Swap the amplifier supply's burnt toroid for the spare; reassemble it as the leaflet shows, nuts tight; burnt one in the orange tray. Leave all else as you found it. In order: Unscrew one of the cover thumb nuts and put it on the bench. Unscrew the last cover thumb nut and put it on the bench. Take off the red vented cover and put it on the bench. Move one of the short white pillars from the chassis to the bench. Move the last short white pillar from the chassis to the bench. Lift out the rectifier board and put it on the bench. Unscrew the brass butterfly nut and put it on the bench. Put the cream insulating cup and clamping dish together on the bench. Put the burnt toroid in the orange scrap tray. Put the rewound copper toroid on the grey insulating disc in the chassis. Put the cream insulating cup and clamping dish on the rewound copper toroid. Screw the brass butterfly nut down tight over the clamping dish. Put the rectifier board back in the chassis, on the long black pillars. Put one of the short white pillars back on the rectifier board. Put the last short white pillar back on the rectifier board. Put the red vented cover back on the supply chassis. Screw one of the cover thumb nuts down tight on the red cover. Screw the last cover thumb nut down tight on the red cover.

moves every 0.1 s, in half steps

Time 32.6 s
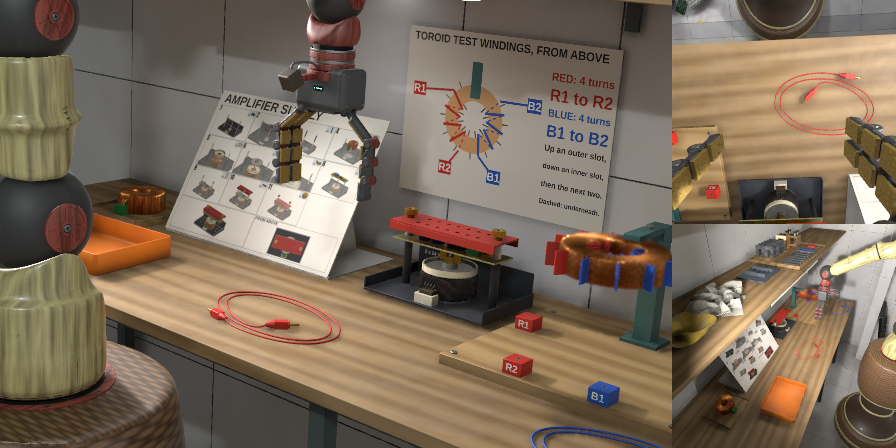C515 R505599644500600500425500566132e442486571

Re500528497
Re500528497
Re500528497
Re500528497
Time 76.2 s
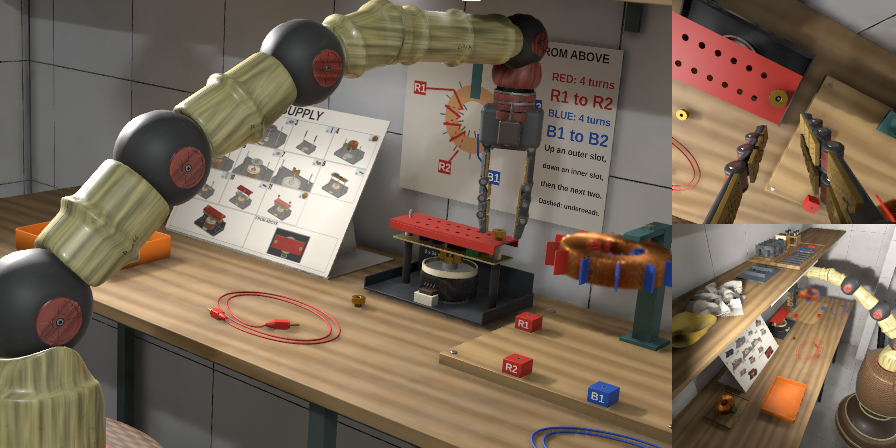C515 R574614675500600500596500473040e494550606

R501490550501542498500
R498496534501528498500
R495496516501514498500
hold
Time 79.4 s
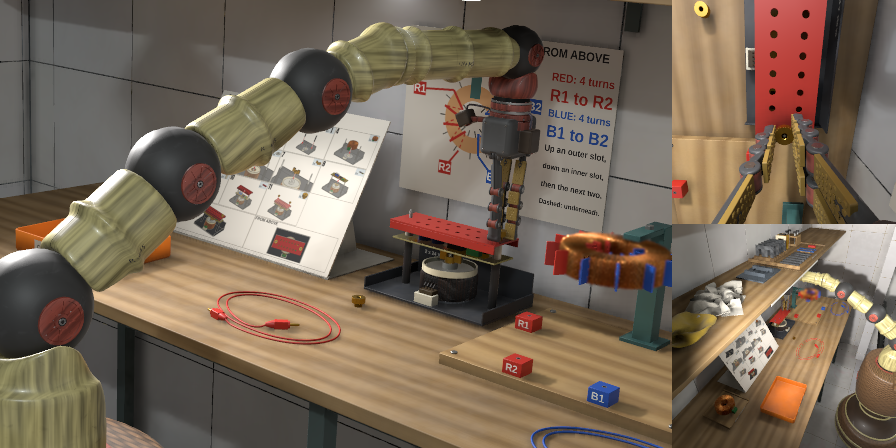C515 R575619683500600500550500587019e497558612

R494496498500380500500
R494496498499380502500
R494496498499380502500
R494496498499380502500
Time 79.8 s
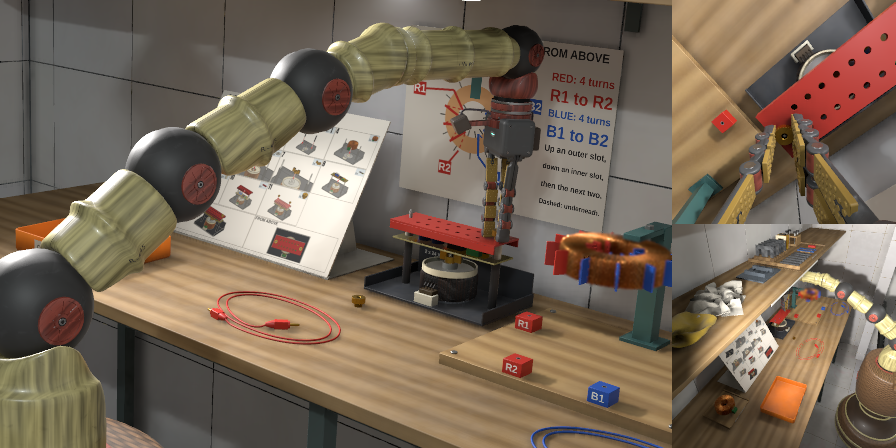C515 R575619683500600500468500595019e497558612

R494496498500382500500
R494496498500382500500
R494496498499380502500
R494496498499380502500
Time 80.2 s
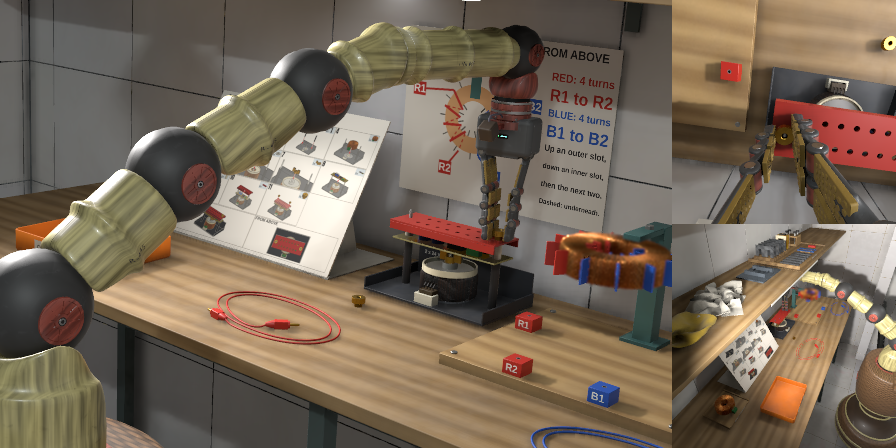C515 R575619683500600500408500540019e497559612

R494496498500380500500
R494496498502382501500
R494496498502382501500
R494496498500380500500
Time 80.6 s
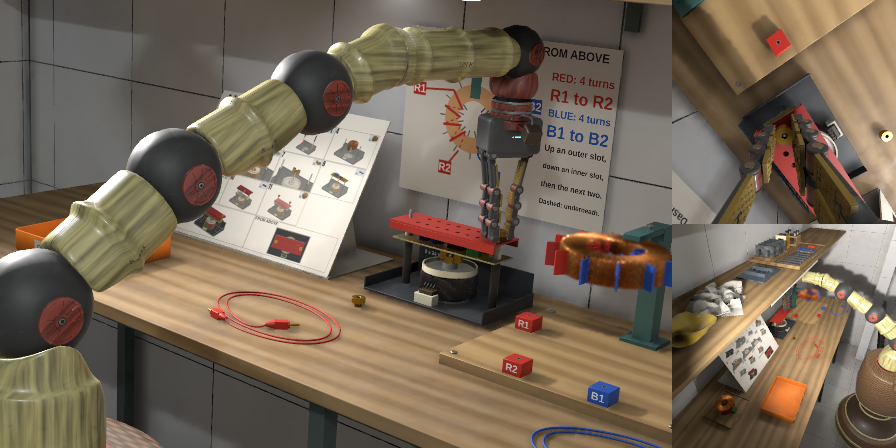C515 R575619683500600500409500459019e497559612

R493496499500380500500
R493496499500382500500
R494496498500382500500
R494496498500382500500
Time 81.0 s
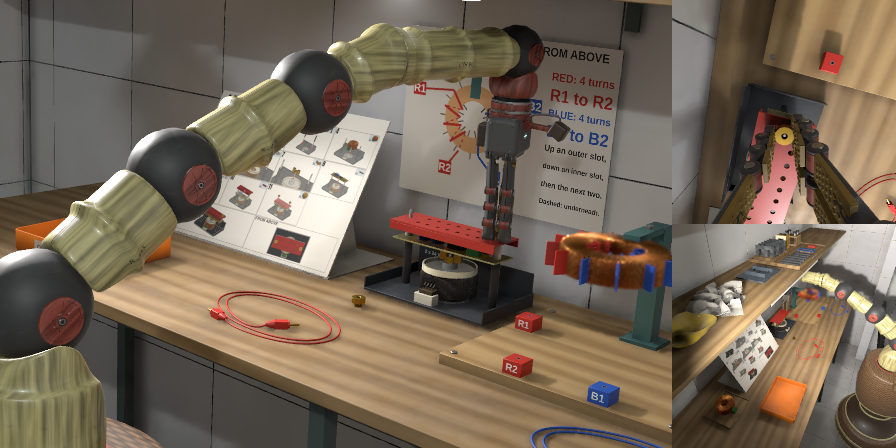C515 R575619683500600500470500405019e497559612

R494496498500386500510
R494496498500412500500
R494496498500444500500
R494496498500472500500
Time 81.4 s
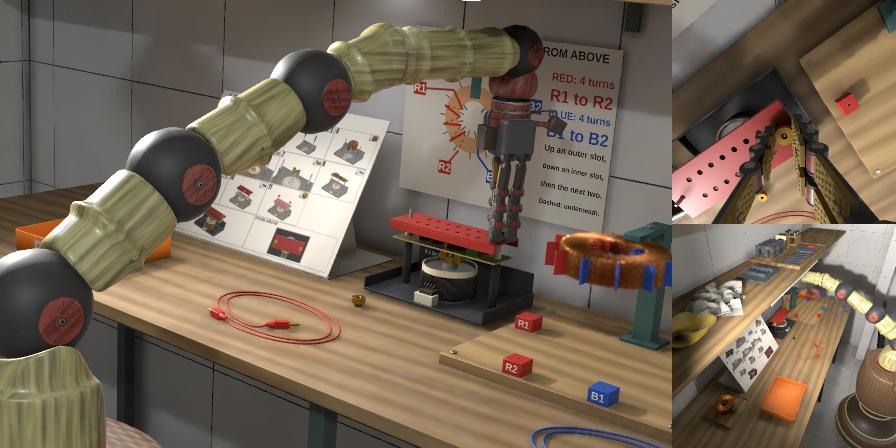C515 R575619683500600500532500405019e497559612

hold
hold
hold
hold
hold
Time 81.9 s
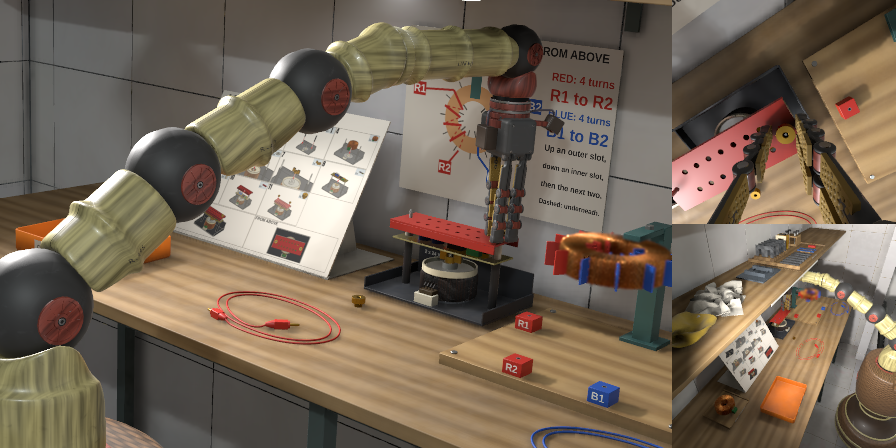C515 R574619684500600500536500407029e497559612

R497496497500546500500
R497496497500594500500
R497498497500618500500
R500498497500618500500
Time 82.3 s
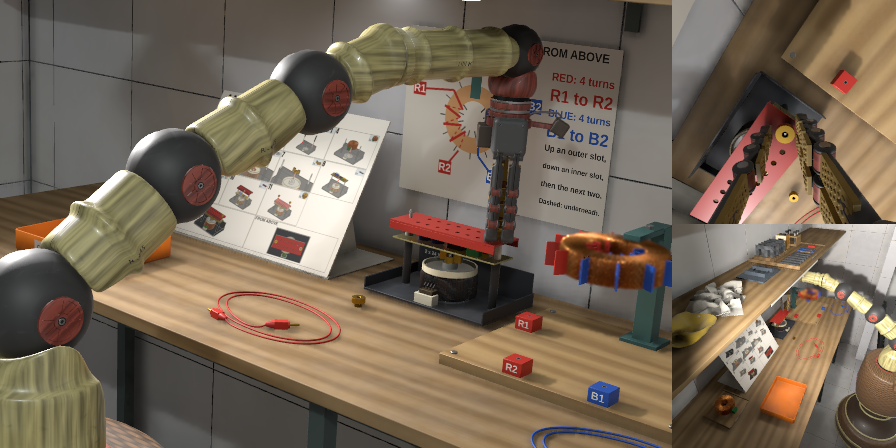C515 R574619684500600500485500401029e497559612

R498496496500618500500
R498496496500618500500
R497498497500618500500
R497498497500618500500
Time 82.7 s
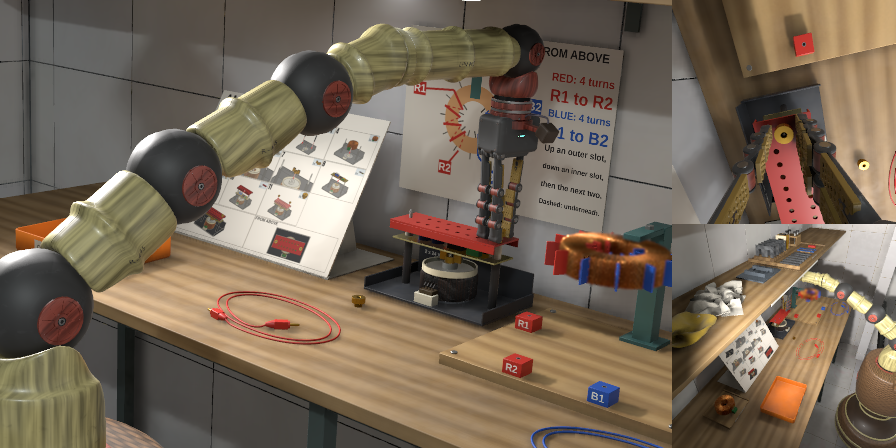C515 R575619684500600500416500445029e497559612

R497498497500618500500
R497496495498618499500
R497496495498618499500
R495496496500618500500
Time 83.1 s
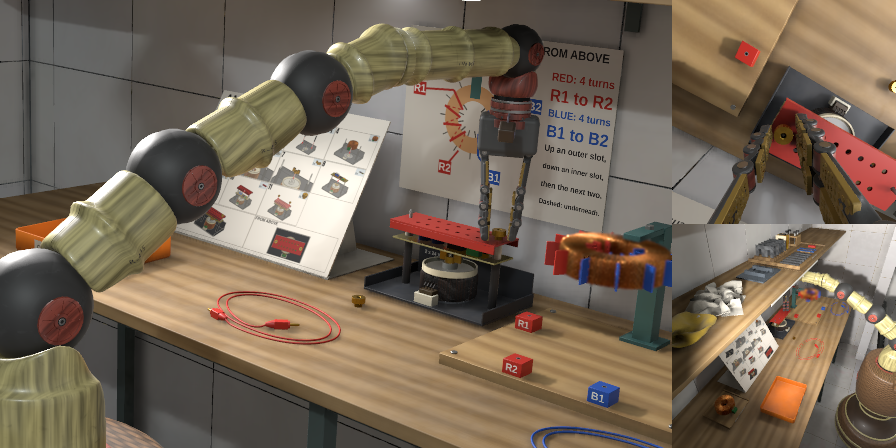C515 R575619683500600500401500515029e497559612

R497498497500618500500
R498498496500618500500
R497498495500618500500
R495498496500620500500
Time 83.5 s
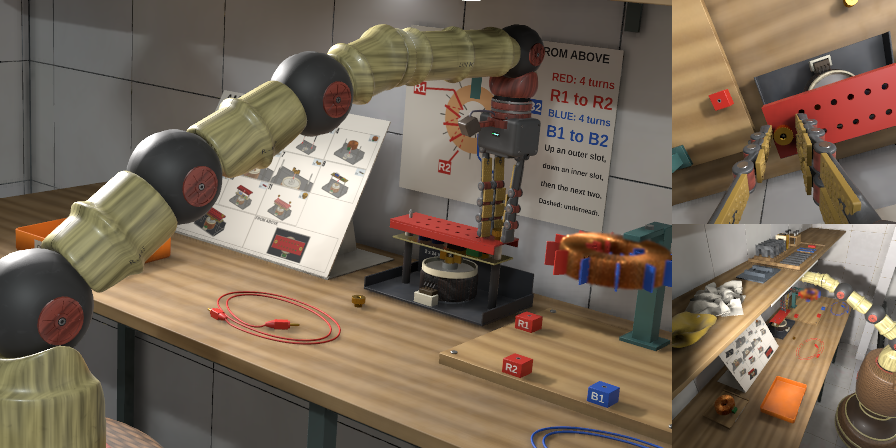C515 R575619683500600500445500583029e497559612

R495496496500620500500
R497496497500618500500
R497496497500618500500
R497498497500618500500
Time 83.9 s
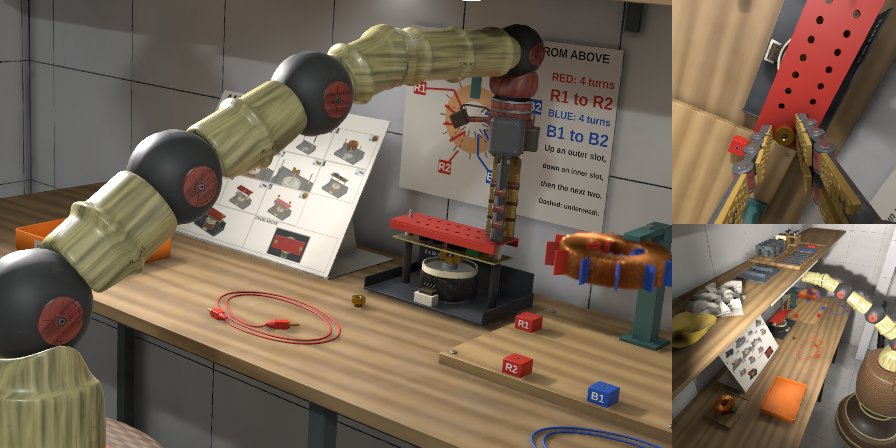C515 R575619683499600500525500597029e497559612

R494498498498618499500
R495498496498618499500
R496496499501618498500
R497496497501614498481
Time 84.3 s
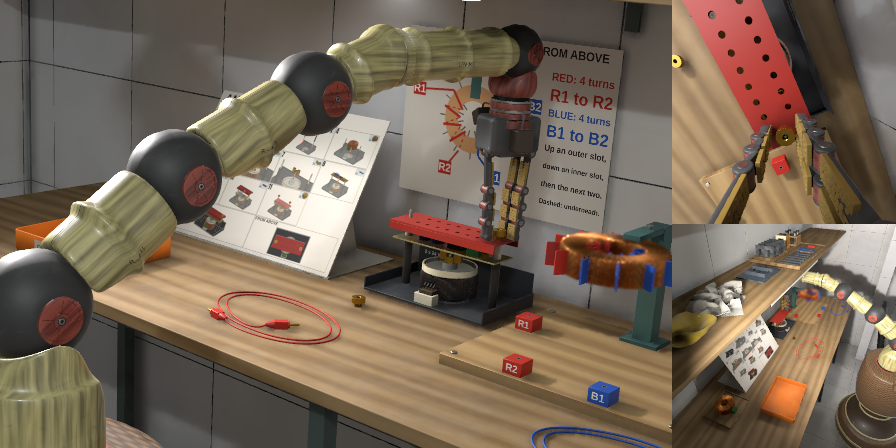C515 R574619683500600500593500536029e497559612

R497496497500588500500
R497498497500556500500
R497498497500526500500
hold
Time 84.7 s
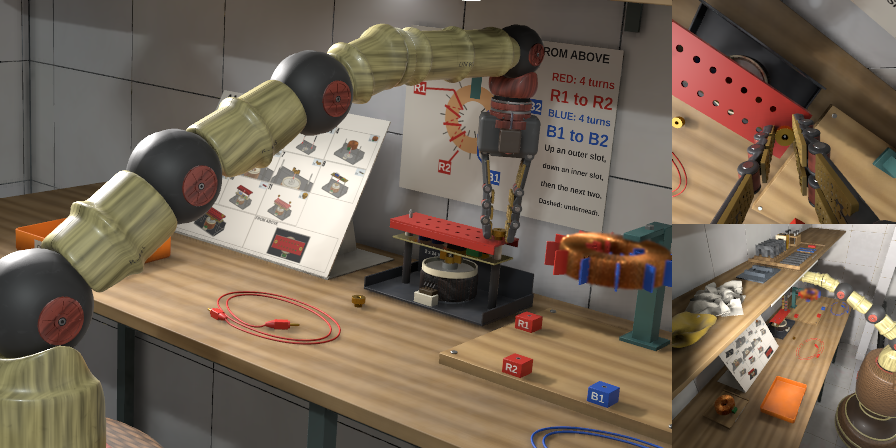C515 R575619684500600500600500492021e497559612

hold
hold
hold
R494496495500452500500
